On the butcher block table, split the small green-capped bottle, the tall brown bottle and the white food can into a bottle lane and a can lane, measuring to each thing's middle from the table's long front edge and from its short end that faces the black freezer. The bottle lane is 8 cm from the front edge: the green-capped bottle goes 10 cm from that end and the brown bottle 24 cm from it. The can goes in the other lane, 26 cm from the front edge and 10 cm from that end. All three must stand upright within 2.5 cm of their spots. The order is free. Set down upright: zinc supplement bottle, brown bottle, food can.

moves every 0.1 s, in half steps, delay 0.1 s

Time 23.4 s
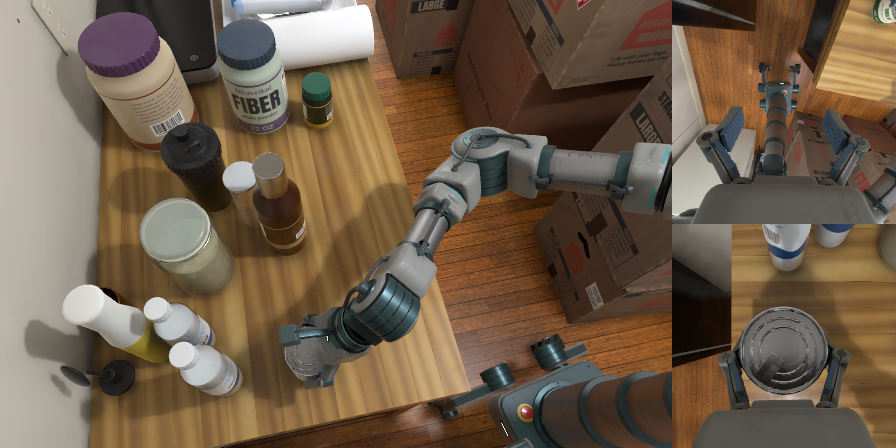C564 R486685280447584486474500597073e559652354 L547628233501600500464501593096e600585174

hold
hold
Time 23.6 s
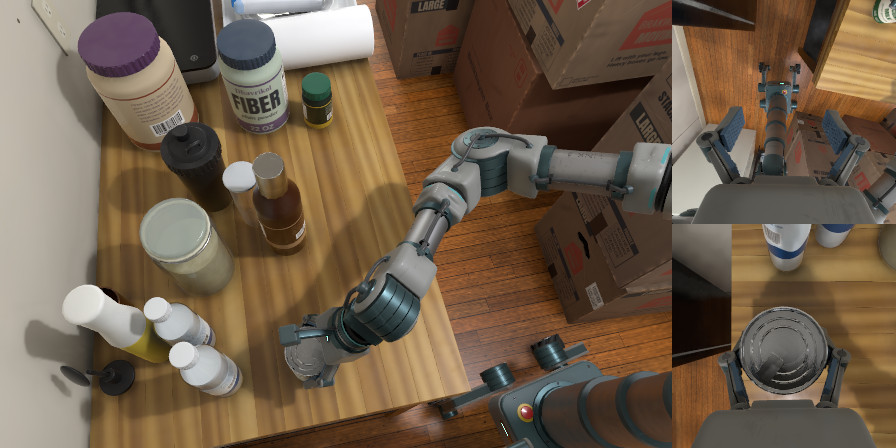C564 R486686280447584486474499597076e559653354 L547628233501600500464501593096e600585174

hold
hold
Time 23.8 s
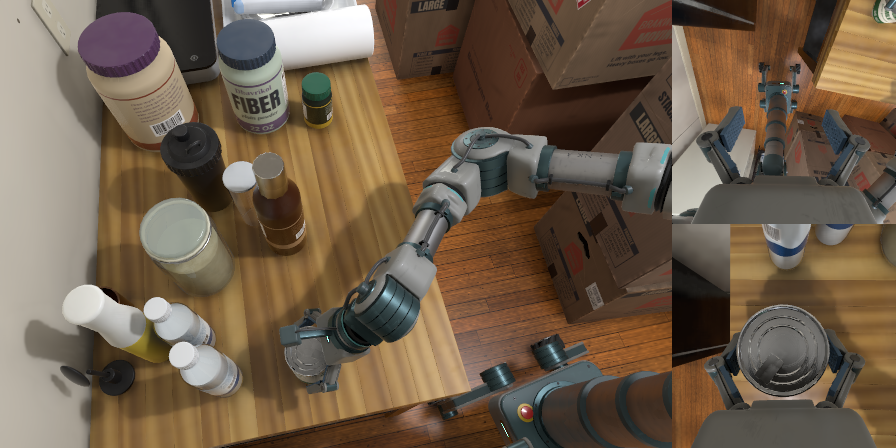C564 R486686281447584486474500597096e559653354 L547628233501600499464501593096e600585174

hold
R504494499
R508484500
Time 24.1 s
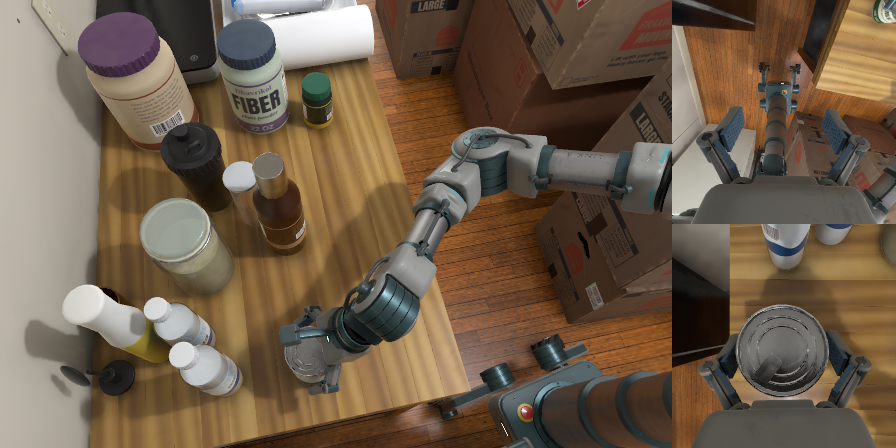C564 R486686281447584486474500597096e559653354 L547628233501600499464501593096e600585174

R514466503
R523442505
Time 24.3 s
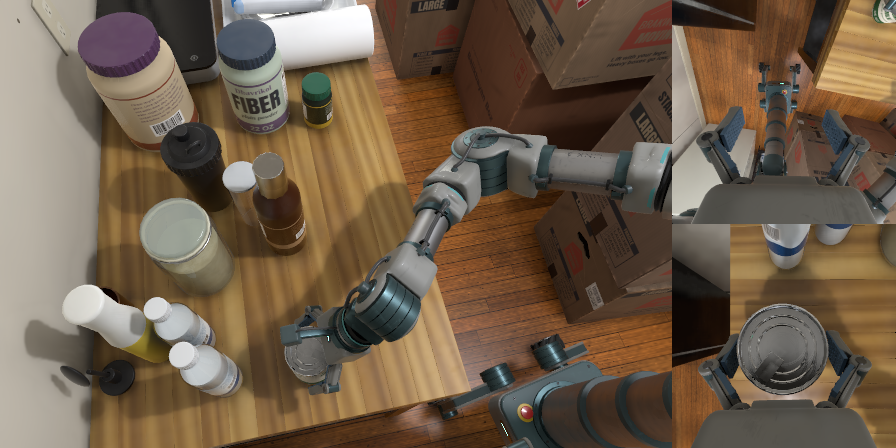C564 R487685281447584486474500597096e559652355 L547628233501600499464501593096e600585174

R531422509
R535412520
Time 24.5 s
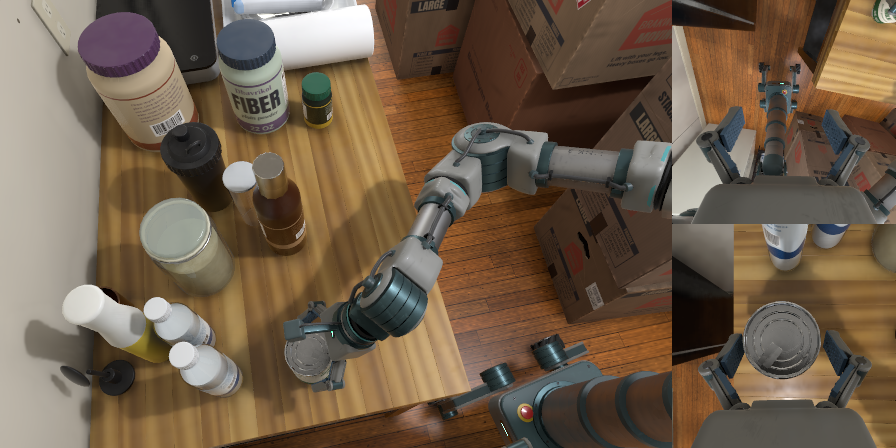C564 R489678282447584486474500597096e559649357 L547628233501600499464501593096e600585174

R533416536500502498500e501460531
R526436559500504498500
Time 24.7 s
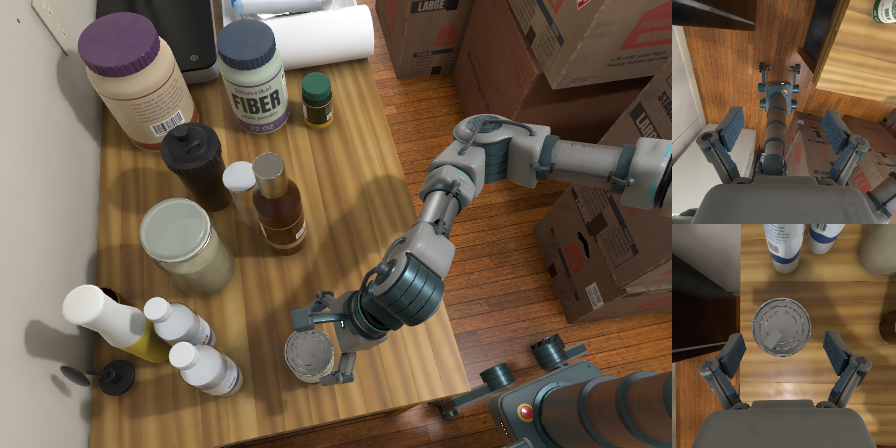C564 R493669284447583486474500597096e559645360 L547628233501600500464501593096e600585174

R519458582500506500500
R511476599500508500500
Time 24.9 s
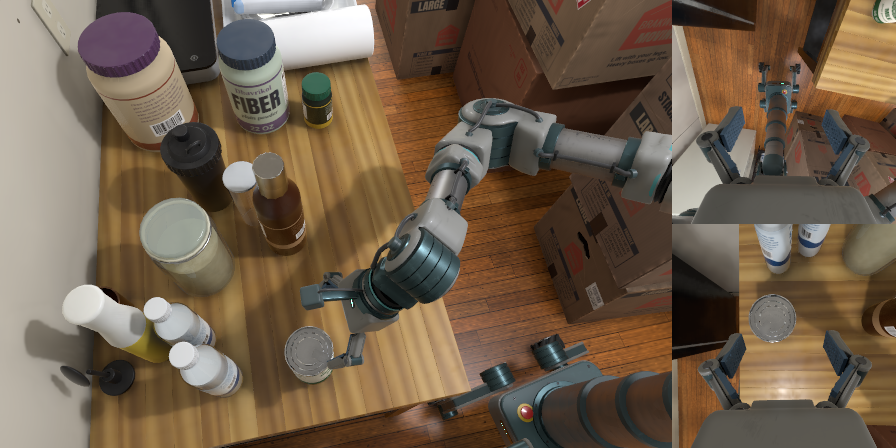C564 R495663292447584487476500597096e563641367 L547628233501600500464501593096e600585174

R508486604500508500500
R506492606500508498500
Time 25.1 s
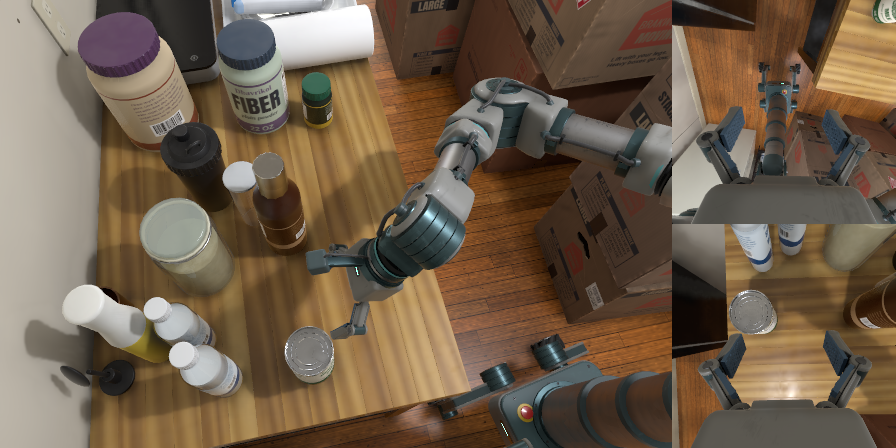C564 R496661303446584489479500598096e569638375 L547628233501600500464501593096e600585174

R506494606500508498500
R504492603502508500500
